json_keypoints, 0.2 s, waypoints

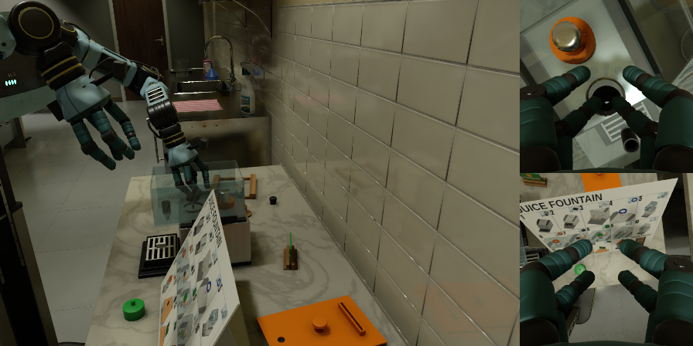R 475 -270 1208, 46 8 -89, 17 -98 0, 25, tips 19 -21 131, 19 20 131, -19 21 131, -19 -21 131. L 489 97 975, 37 -8 -93, -21 -98 0, 30, tips 19 23 131, 19 -23 131, -19 -12 133, -19 14 133. Base. Camera 782 -868 1423, -11 92 -38, 99 12 -1
{"right": {"points": [419.8, -279.8, 1314.5, 470.8, -247.9, 1208.3, 478.7, -292.4, 1208.2], "thumb": [18.6, -20.9, 130.9], "index": [18.6, 20.5, 130.7], "middle": [-18.6, 20.6, 130.7], "ring": [-18.6, -20.7, 130.9]}, "left": {"points": [444.3, 106.7, 1086.0, 483.5, 73.0, 974.8, 493.8, 121.9, 974.9], "thumb": [19.0, 23.1, 131.3], "index": [18.6, -23.1, 131.2], "middle": [-18.6, -12.0, 132.7], "ring": [-18.6, 13.6, 133.1]}, "base": [0.0, 0.0, 0.000]}

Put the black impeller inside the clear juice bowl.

{"right": {"points": [419.7, -279.8, 1314.5, 470.8, -247.8, 1208.3, 478.6, -292.5, 1208.3], "thumb": [18.6, -21.0, 131.0], "index": [18.6, 20.6, 130.6], "ring": [-18.6, -21.7, 130.9]}, "left": {"points": [444.1, 107.2, 1084.7, 483.5, 73.1, 973.7, 494.1, 122.4, 973.8], "thumb": [19.0, 23.3, 131.4], "index": [18.6, -23.4, 131.2], "middle": [-18.6, 2.1, 127.5], "ring": [-18.6, -0.3, 128.3]}, "base": [0.2, 0.1, 0.000]}
